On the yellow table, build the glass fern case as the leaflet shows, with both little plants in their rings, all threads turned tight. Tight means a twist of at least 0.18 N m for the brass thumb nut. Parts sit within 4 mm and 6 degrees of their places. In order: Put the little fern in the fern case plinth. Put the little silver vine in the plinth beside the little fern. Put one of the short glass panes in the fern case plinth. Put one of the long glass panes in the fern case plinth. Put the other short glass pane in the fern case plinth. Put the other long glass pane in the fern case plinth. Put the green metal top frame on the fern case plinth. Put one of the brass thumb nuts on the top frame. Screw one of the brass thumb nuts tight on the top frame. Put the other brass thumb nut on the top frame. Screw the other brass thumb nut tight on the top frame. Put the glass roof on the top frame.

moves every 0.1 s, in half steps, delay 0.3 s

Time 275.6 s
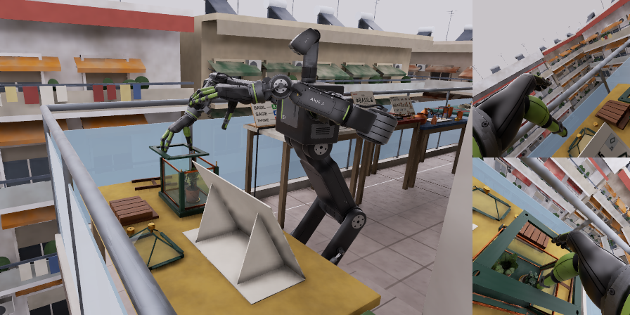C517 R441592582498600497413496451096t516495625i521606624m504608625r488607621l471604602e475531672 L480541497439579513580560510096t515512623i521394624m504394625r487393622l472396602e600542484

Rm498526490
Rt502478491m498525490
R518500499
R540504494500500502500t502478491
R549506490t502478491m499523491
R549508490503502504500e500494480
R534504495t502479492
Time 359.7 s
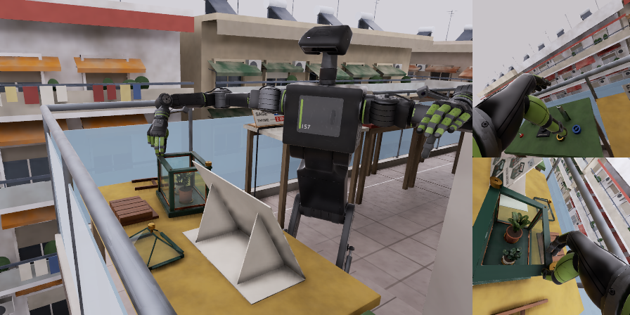C517 R422598592500600501495501400038t515520625i523573625m506573625r490540566l478539559e481548658 L604541428449579466549560564096t515512623i521394624m504394625r487393622l472396602e697542504

R478482512
R480500512
R487514509
R494522503
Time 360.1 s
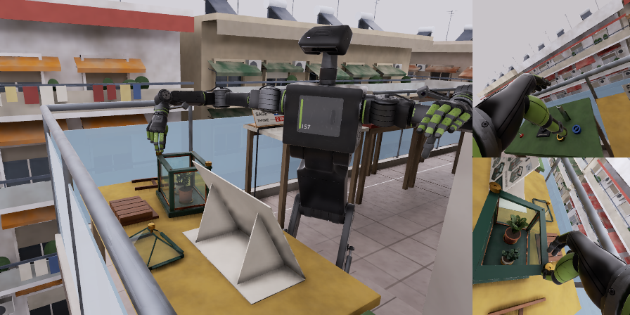C517 R421593593499600501495501400038t515520625i523573625m506573625r490540566l478539559e481548657 L604541428448579466549560564096t515512623i521394624m504394625r487393622l472396602e697542504

R500522500
R502514500
hold
hold
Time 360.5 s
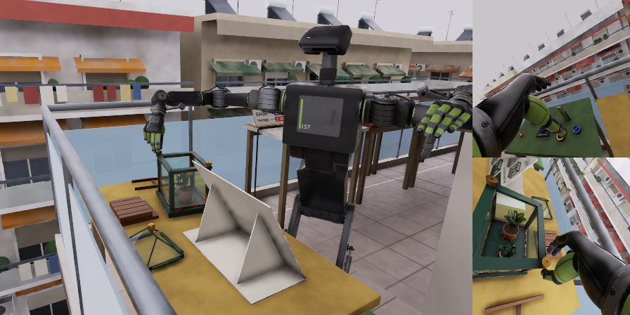C517 R418596594500600501495501400038t515520625i523573625m506573625r490540566l478539559e479548656 L604541428449579466549560564096t515512623i521394624m504394625r487393622l472396602e697542504

hold
hold
hold
R500498502
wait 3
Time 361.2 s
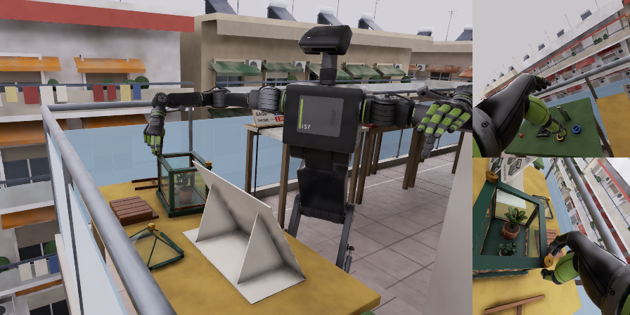C517 R418598594500600501495501400038t515520625i523573625m506573625r490540566l478539559e479548656 L604541428449579466549560564096t515512623i521394624m504394625r487393622l472396602e697542504

Rt500505500i500496500m500495500
hold
Rt500505500m500495500
Rt500505500i500496500m500495500
Rt500505500i500496500m500495500
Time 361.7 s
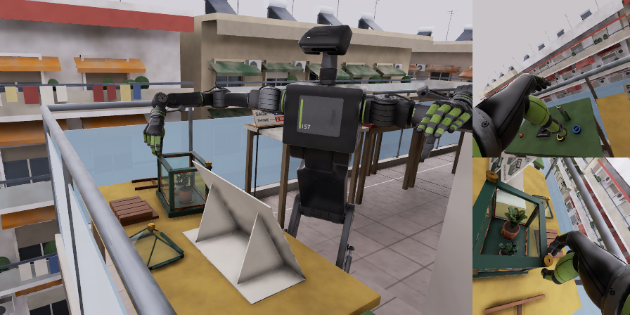C517 R417598595500600501495501400034t515522625i523571625m506571625r490540566l478539559e479548656 L604541428449579466549560564096t515512623i521394624m504394625r487393622l472396602e697542504

Rt500505500m500495500
Rt500502500i500496500m500495500
Rt499500499i500496500m500497500
Ri500496500m500500499
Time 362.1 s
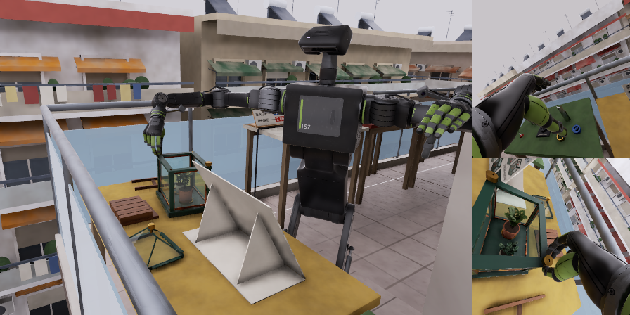C517 R417598595500600501495501400024t515527625i523567625m506565625r490540566l478539559e479548656 L604541428449579466549560564096t515512623i521394624m504394625r487393622l472396602e697542504

Rt500502499i500501500m500498499
Rt501516496i499496498m499493497r500500499l501500499
Rt503529491i499490497m499487495r500500497l501500497
Ri499488496
Rm500487495r500500497
Ri498488496m500486494r500500497l501501497
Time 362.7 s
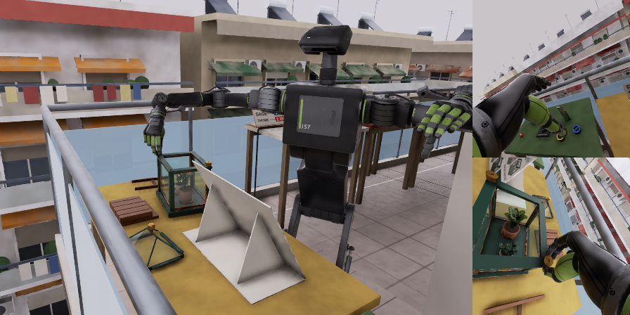C517 R417598595500600501495501400020t515528624i523564625m506563625r490540566l478539559e479548656 L604541428449579466549560564096t515512623i521394624m504394625r487393622l472396602e697542504

R502498498t501525490
Rt501526490r500500497
Rt501527489r500501497l500500498
Rt502529488i497487495m499485493l500500498
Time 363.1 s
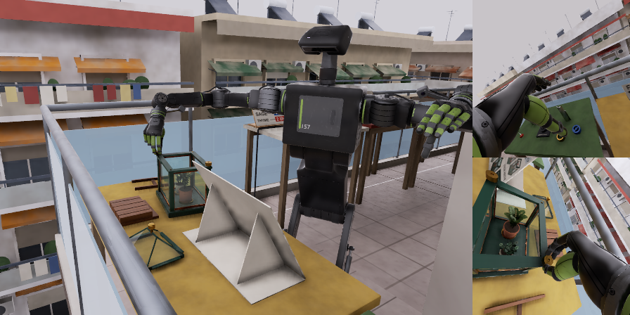C517 R417598595500600501495501400017t516531624i524563625m506562625r490540562l479539556e479548656 L604541428449579466549560564096t515512623i521394624m504394625r487393622l472396602e697542504

R502498498500508500500t502530487i497486495r500501497
R502498498498522500500t502531487m499484493l500501499
R500498498498534500500t503534485i498484494m499483492r500501498l500501499
R498498498500538500500t504535484m499482491
R498498498500538500500r500501499l500501499
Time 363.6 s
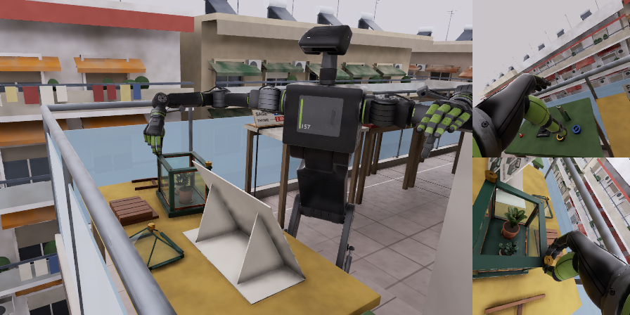C517 R417598595500600501493501400017t516530624i523562625m507562625r490541558l479540553e480548656 L604541428449579466549560564096t515512623i521394624m504394625r487393622l472396602e697542504

R498498498500536500500t507535484r499502499
R498498500500536500500
R498500500500538502500t511535484i496487495
R496500501500538502500
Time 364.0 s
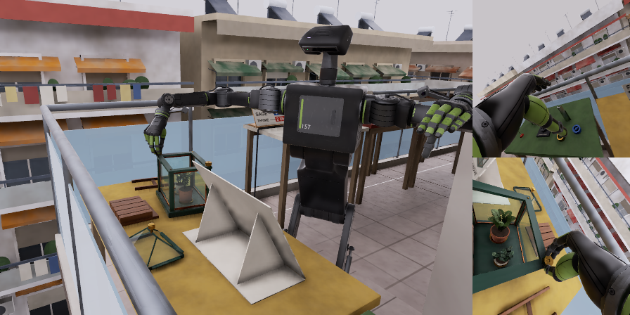C517 R418598595500600500467500406016t512531624i525561624m508562625r490542556l478541551e484547660 L604541428448579466549560564096t515512623i521394624m504394625r487393622l472396602e697542504

R496500501500538500500e510488508
R496500501500540500500t513535484m497481491
R496500501500540500500
R496500501500530500500t515535484
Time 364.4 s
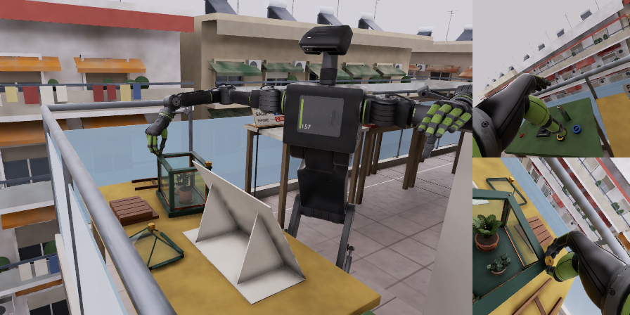C517 R418598594499600500443500418015t510531624i524560624m508562625r490543556l478542551e487543663 L604541428448579466549560564096t515512623i521394624m504394625r487393622l472396602e697542504

R496500501500516500500
Rt517535483i497486494
hold
hold
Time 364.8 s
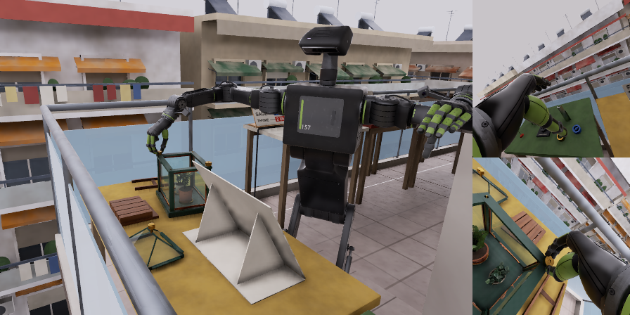C517 R418598594500600500424500435015t509531624i524560624m507562625r490543556l478542551e488541664 L604541428448578466549560564096t515512623i521394624m504394625r487393622l472396602e697542504

Rt518536483m498481490
hold
hold
R498500500502518500500
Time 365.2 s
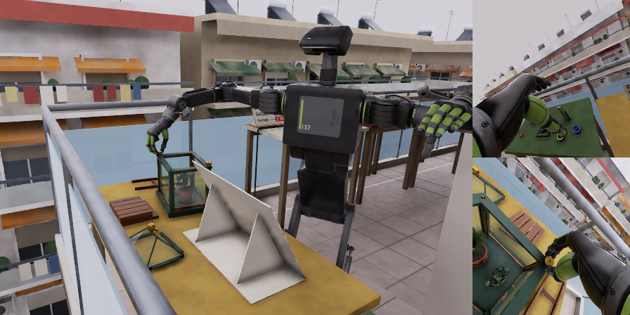C517 R418598594500600500423500436015t510531624i524560624m507562625r490543556l478542551e488540664 L604541428448578466549560564096t515512623i521394624m504394625r487393622l472396602e697542504

R498500500502530500500
R498500500500522500500
Rt516536482m497480490
R498500500500504500500
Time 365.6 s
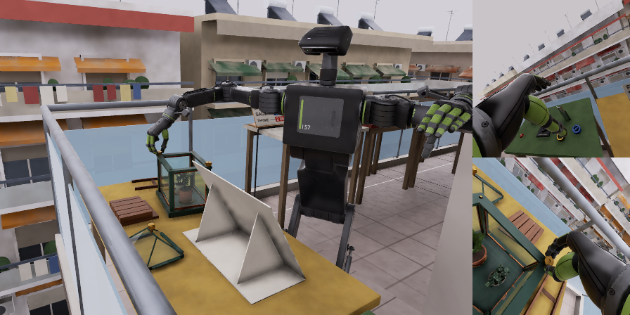C517 R418598594500600500420500440016t513530624i524561624m508562625r490543556l478542551e488540664 L604541428448579466549560564096t515512623i521394624m504394625r487393622l472396602e697542504

hold
Rt516536482i497485494m502485493
hold
R496498499500504500500
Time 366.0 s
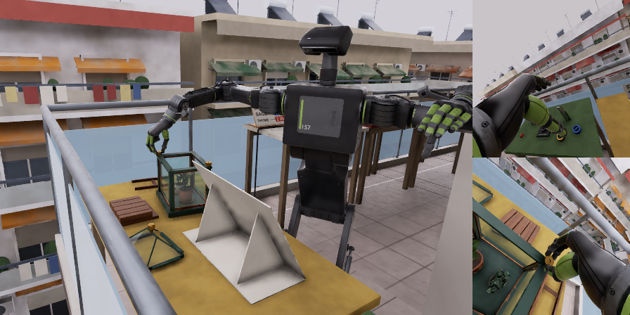C517 R418598594499600500415500447015t514531624i524561624m503560624r490543556l478542551e488539664 L604541428448579466549560564096t515512623i521394624m504394625r487393622l472396602e697542504

R500500498500518500500t511536483i496483493e498504498 L500500498
R501500496500528500500
R501500494500522500500
hold
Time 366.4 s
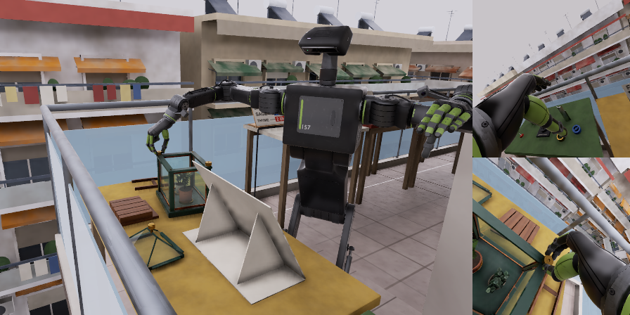C517 R417598595499600500415500448016t518530624i525562625m506560625r490543556l478542551e488539664 L604541429448579466549560564096t515512623i521394624m504394625r487393622l472396602e697542504

hold
hold
R499500496500516498500
R499500496500530498500
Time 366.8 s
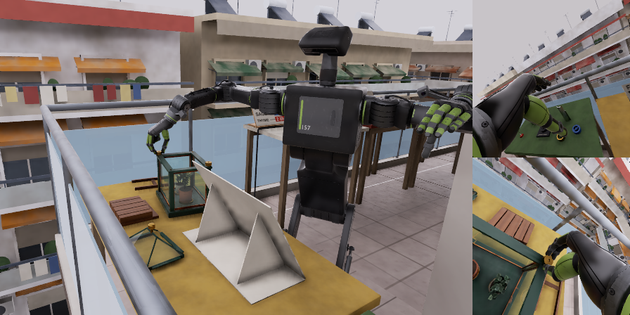C517 R417598595499600500408499460016t516530624i523562624m507560625r490543556l478542551e487539663 L604541429448579466549560564096t515512623i521394624m504394625r487393622l472396602e697543504

R499500496500524500500m498483492
hold
hold
Rt512528489i498488496m501488495
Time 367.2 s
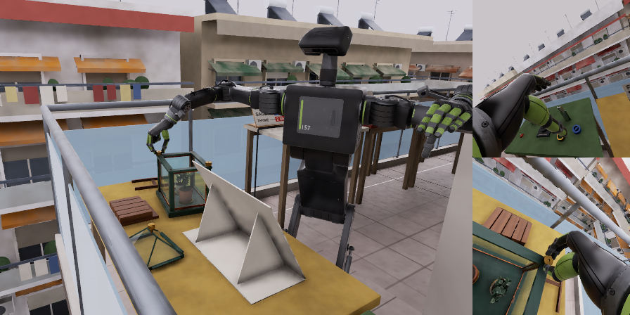C517 R418598595500600500405500469016t514530624i523562624m507561625r490543556l478542551e487539663 L604541429448578466549560564096t515512623i521394624m504394625r487393622l472396602e697543504

Rt504510498i499495499m501499499
Rt499499500i500501500m501505501
Rt499497500i499502500m501507501
Rt500495500i500505500m500508501
